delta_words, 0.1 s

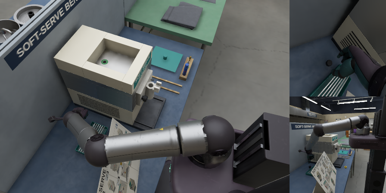R -319 1085 540, -4 100 -7, -7 7 100, 30, tips 15 16 125, 15 78 125, 6 44 74, -10 40 66, -21 39 60. Base. Camera 1188, 3 83 55, 100 -4 0

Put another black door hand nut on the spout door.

R left 4 down 26 away 10 tipaway 4 ccw 5 tipright 2 close 1t500500500i500500500m500500500r500499500l500500500 B500500500
